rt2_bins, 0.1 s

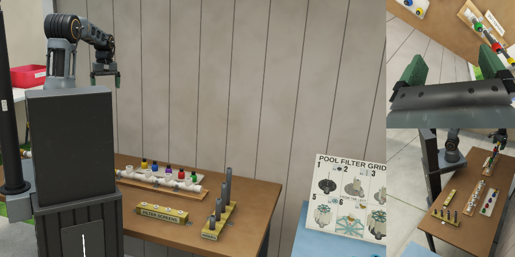R 377 -241 420, 0 0 -100, 0 100 0, 94. Base. Camera -1246 169 774, 84 -44 -31, -46 -89 3

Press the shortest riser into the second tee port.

0 128 128 128 128 128 128 0 128 128 127
